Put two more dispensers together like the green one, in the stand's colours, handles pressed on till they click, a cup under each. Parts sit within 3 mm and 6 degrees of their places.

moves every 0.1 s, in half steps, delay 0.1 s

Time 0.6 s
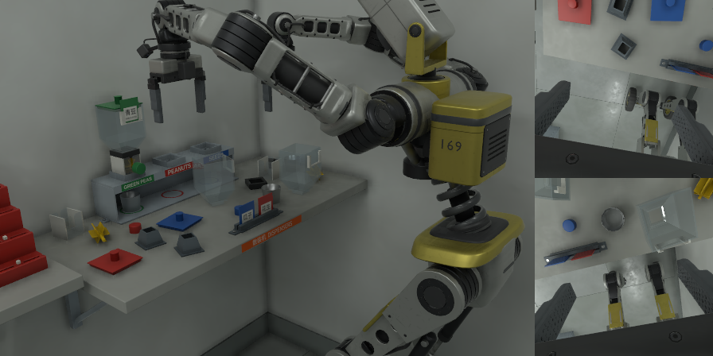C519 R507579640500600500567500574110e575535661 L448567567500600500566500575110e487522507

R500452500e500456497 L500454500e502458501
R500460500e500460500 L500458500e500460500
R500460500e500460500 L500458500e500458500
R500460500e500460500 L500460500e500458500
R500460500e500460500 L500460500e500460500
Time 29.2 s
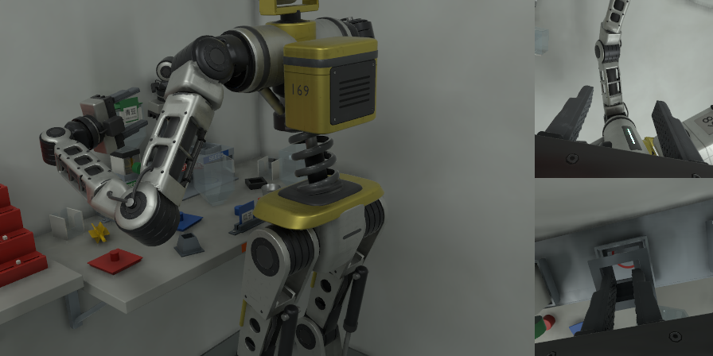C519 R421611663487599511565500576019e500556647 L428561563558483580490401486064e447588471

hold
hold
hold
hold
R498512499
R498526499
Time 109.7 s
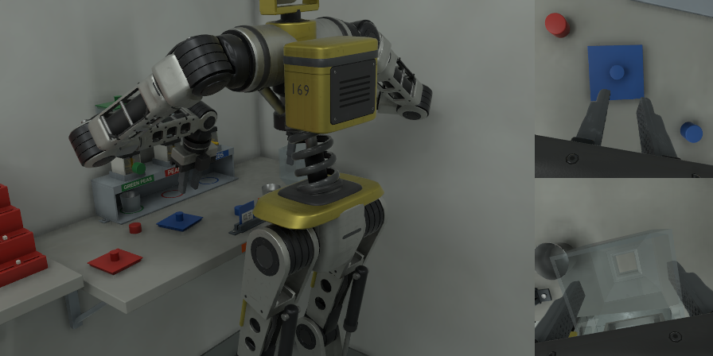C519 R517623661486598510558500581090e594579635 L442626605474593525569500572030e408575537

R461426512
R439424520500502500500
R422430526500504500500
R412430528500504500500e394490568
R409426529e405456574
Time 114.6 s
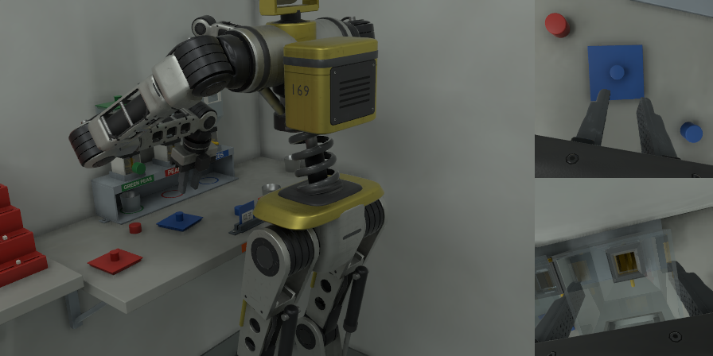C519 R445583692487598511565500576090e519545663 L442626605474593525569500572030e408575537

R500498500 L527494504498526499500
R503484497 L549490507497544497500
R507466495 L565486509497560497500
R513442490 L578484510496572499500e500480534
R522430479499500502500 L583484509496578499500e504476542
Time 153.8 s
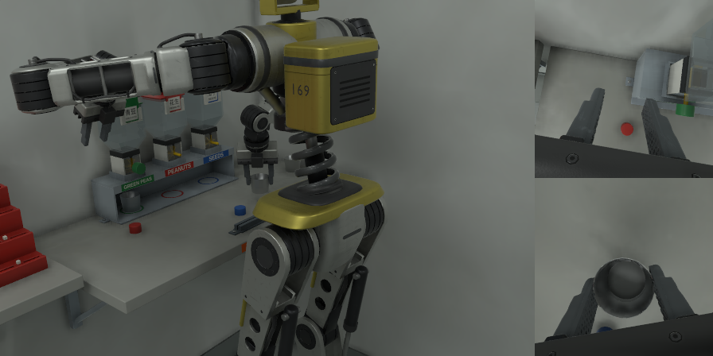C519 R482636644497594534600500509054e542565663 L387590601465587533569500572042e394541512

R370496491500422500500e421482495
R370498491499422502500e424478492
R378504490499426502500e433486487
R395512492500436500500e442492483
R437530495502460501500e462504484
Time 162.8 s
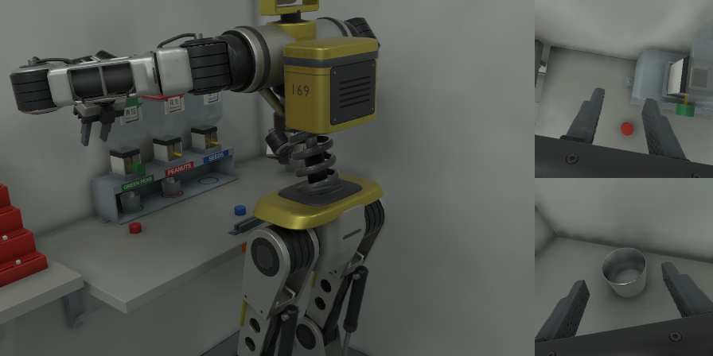C519 R513639711518549586598500479079e560568661 L387590601465587533569500572042e394541512

R505514525
hold
hold
R500500500502500501471
R500500500
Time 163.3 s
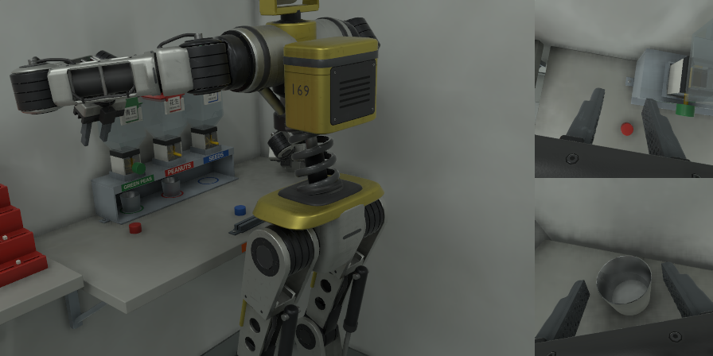C519 R514642715518549586598500480079e559569660 L387590601465587533569500572042e394541512

hold
hold
hold
R500500500498500499494
hold
R500500500500500500500
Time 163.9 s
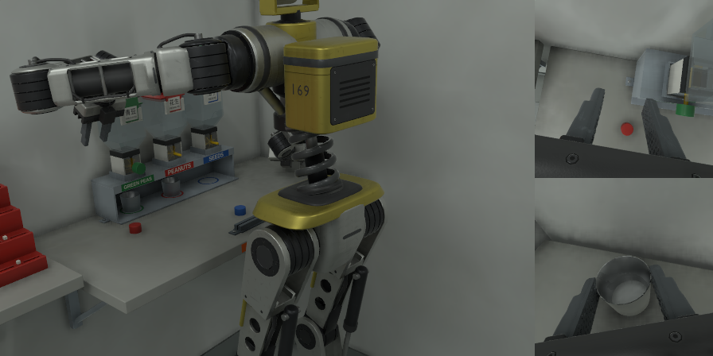C519 R514642715518549586598500479055e559569661 L387590601465587533569500572042e394541512

hold
R500496500
R500482500
R495466496500496500500e511478509
R475458477500482500500e515472510
R449458455500466500500
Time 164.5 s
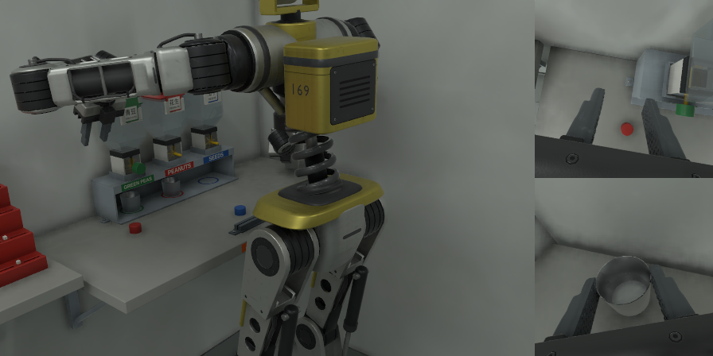C519 R512636713512549586599500486055e562565662 L387590601465587533569500572042e394541512

R424472435501452498500
R407488418503440500500
R400498410500436500500e496500502
R402500409500436500500e491496505
R400498407499434502500e487498503
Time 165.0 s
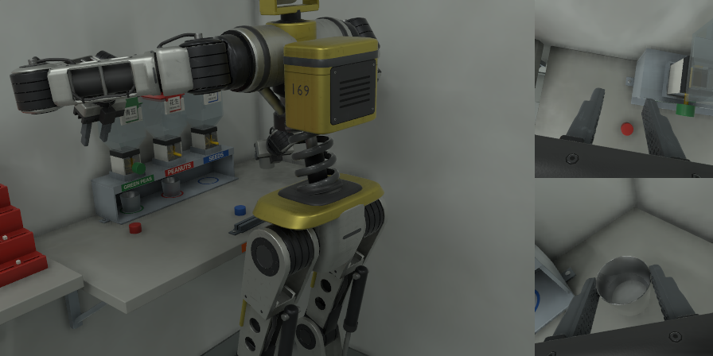C519 R487632691466548581592500539055e563564662 L387590601465588533569500572042e394541512

R403498410499436502500e485500503
R407502431500446500500e473502504
R412508456500456500500e463504504
R435508488500474500500
R463508511
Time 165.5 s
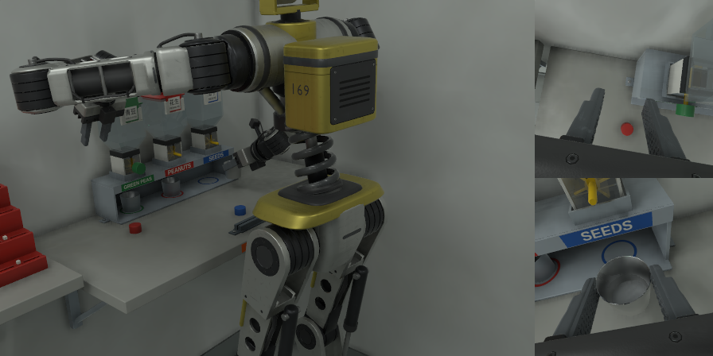C519 R464633675434548557565500576055e555564663 L387590601465587533569500572042e394541512

R481504513
R495500506500500500500
hold
hold
R488504511
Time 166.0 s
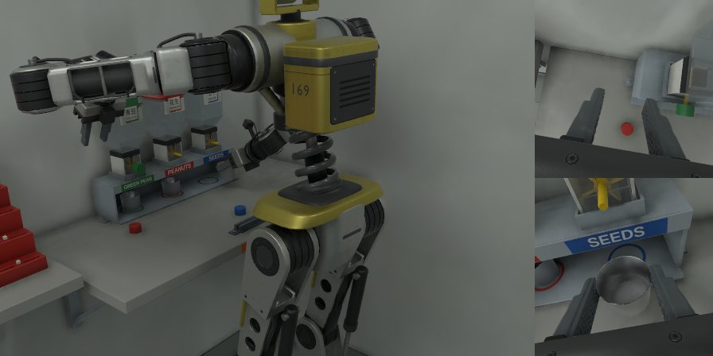C519 R462633677433548557565500576055e554565663 L387590601465587533569500572042e394541512

R474508522
R463512532
R457514540e457504498
R458516538
R462516533
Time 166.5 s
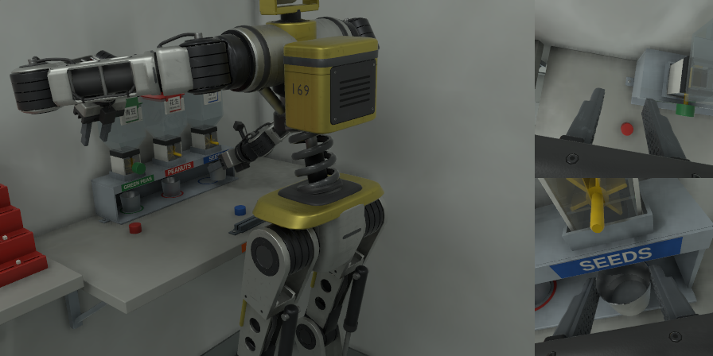C519 R452637686433548557565500576055e545566662 L387590601465587533569500572042e394541512

R468514526
R475510521
R484510516
R491510508
R495506503
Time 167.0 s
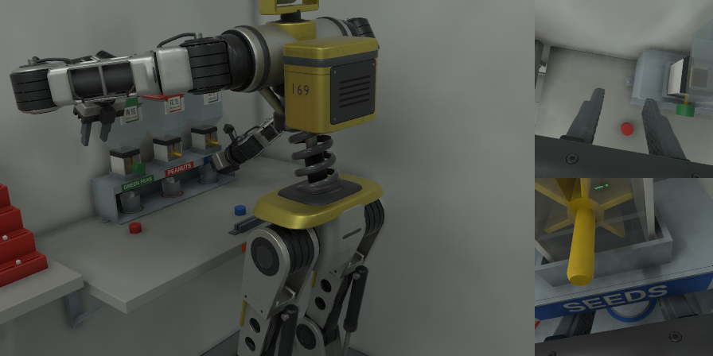C519 R445640691434548557565500576055e539569661 L387590601465587533569500572042e394541512

hold
hold
R502500501500500500516
hold
hold
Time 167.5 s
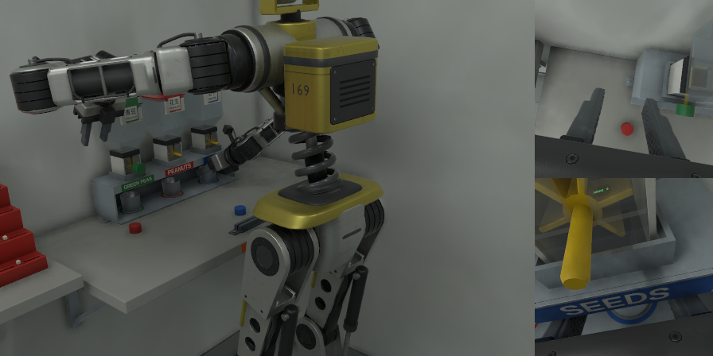C519 R445641691433548557565500576071e538569660 L387590601465587533569500572042e394541512

hold
R501500498
R510492490
R522484479e521484512
R538472467498500499500
R550466455495504496500
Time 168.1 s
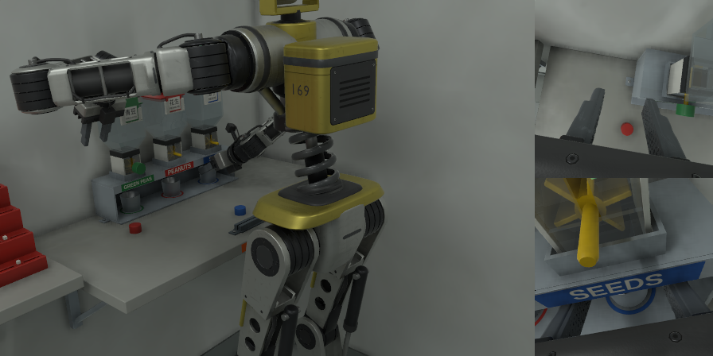C519 R450637687434549557565500576071e544566663 L387590601465588533569500572042e394541512

R553470448484514484500
R554484441470526470500e503460515
R547498440457534462500e476460514
R540508442449538458493e460468508
R536510441442542460500
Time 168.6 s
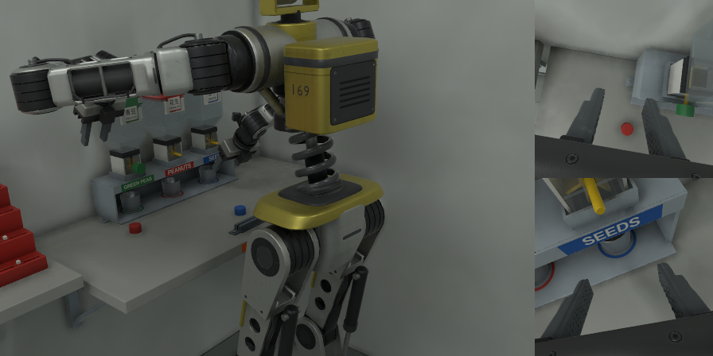C519 R464633672465579550582501557064e544557666 L387590601465587533569500572042e394541512

R532508436437544463500
R530504432432542470500
R529500430429542476500
R527498429428544480500
R523496428428544487500e515514497
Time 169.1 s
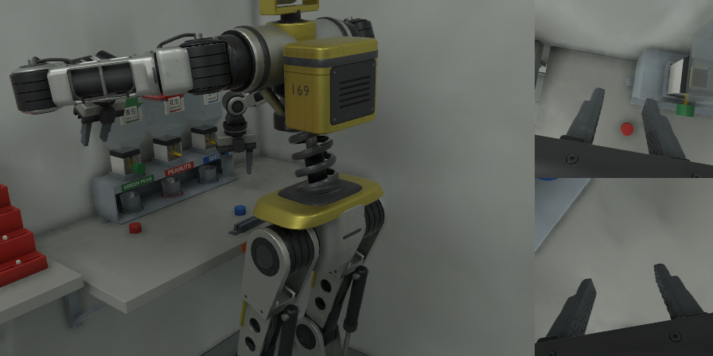C519 R472634653500600497598500519064e540557666 L387590601465587533569500572042e394541512

R520494431427542494500
R518492432429542498500
R510504431438538503500
R504518433451530506500
R499524448469518506500
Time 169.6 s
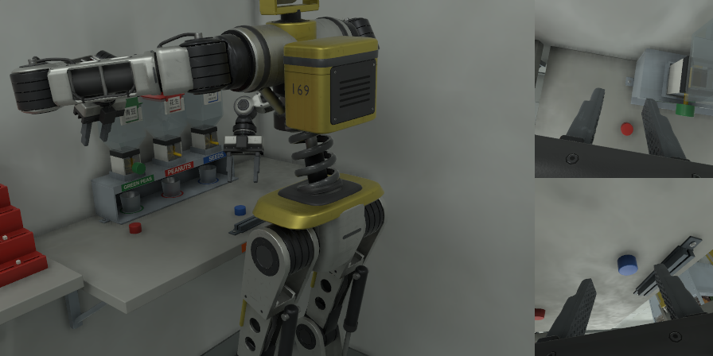C519 R476635635489580441598500482064e550565663 L387590601465587533569500572042e394541512

R497524466487508503500
R498516483
R499506494
hold
hold
R499512492500498500492
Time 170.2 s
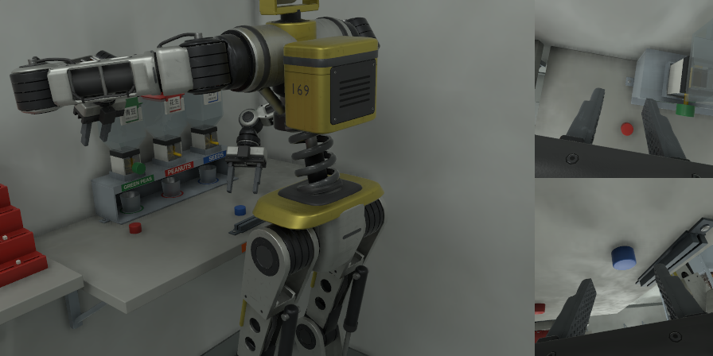C519 R476638630486577437598500479064e550568662 L387590601465587533569500572042e394541512

R497526482
R493536474
R491540470
R493536471
R497526479
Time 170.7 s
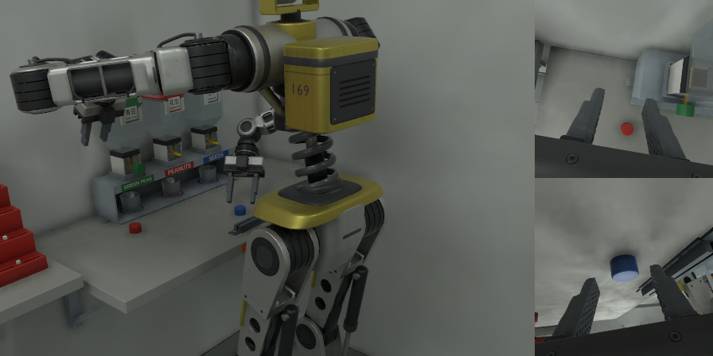C519 R474646624487576437598500480056e546574659 L387590601465587533569500572042e394541512

R499512489
hold
hold
R499500502500500500460
R500500500500500500460
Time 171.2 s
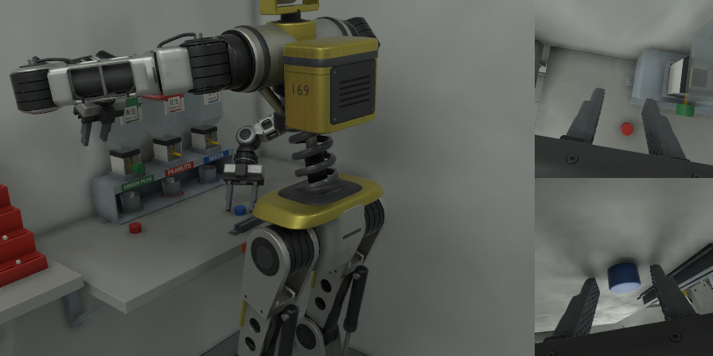C519 R474649622487577437598500480056e546575658 L387590601465587533569500572042e394541512

R500500500500500500460
R502500501500500500469
hold
hold
hold
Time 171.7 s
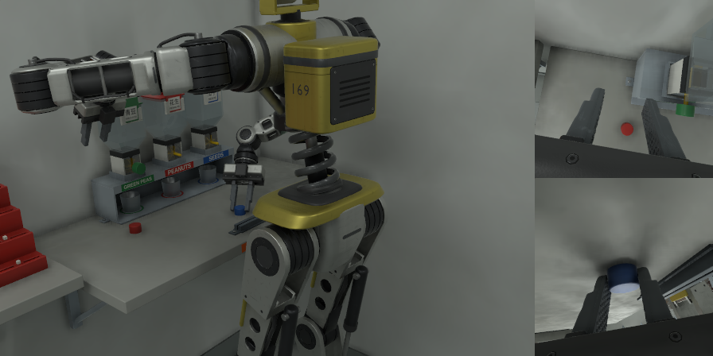C519 R474649622487577437598500480030e546575658 L387590601465587533569500572042e394541512

R500484500
R500466503503498500500e503476515
R499452520518488497500
R502444538534478494500
R501452558549466497500
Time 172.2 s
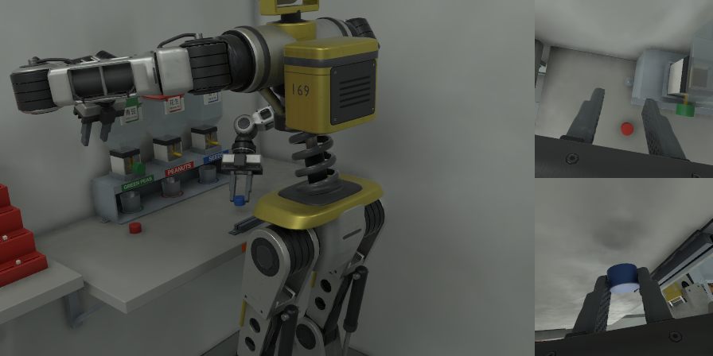C519 R474639626493585447599500488030e545567663 L387590601465588533569500572042e394541512

R500466572561458498500
R496470580568454502500
R495470581569454508500
R491466580567454516500
R488464581565454522500
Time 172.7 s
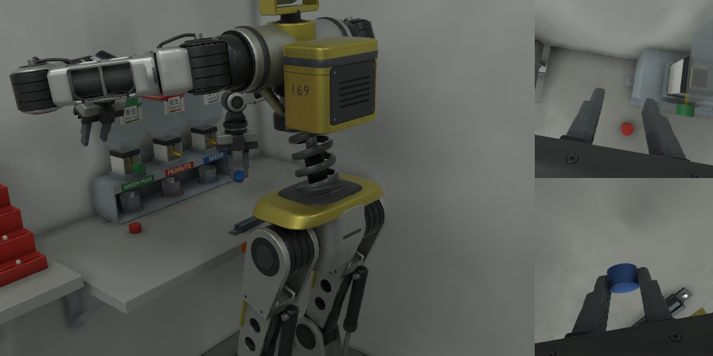C519 R473630647498600506595500531030e540554667 L387590601465587533569500572042e394541512

R486462579562456528500e528466510
R483460577561456532500e543478507
R479458576558456537500e561490504
R477458572551456539500e571496499
R467468566539464535500e552502496
